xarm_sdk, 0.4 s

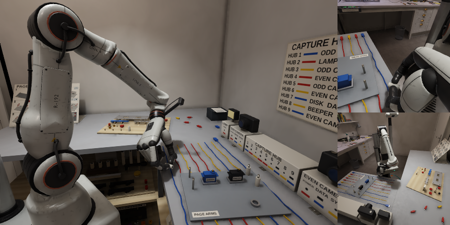R 361 -159 29, 8 -49 -87, -99 -16 0, 0, tips 24 51 154, 26 78 156, 9 64 89, -15 61 79, -31 60 72. Base. Camera -17 -500 380, 71 65 -27, 67 -74 0
arm.set_servo_cartesian([360.6, -159.4, 28.8, 179.8, -29.7, -80.7])
arm.set_gripper_position(0)
arm.move_thumb(24.4, 51.3, 154.2)
arm.move_index(26.2, 78.4, 156.4)
arm.move_middle(9.2, 63.5, 89.4)
arm.move_ring(-14.7, 61.0, 79.1)
arm.move_little(-31.3, 59.7, 71.9)
base.move(0.0, 0.0, 0.0)

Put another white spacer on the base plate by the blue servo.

arm.set_servo_cartesian([373.5, -151.7, 38.9, 179.8, -29.8, -80.7])
arm.move_thumb(24.7, 55.7, 152.0)
arm.move_index(27.0, 73.7, 154.4)
arm.move_middle(9.2, 62.9, 89.7)
arm.move_ring(-14.7, 60.9, 79.1)
arm.move_little(-30.4, 59.3, 72.4)
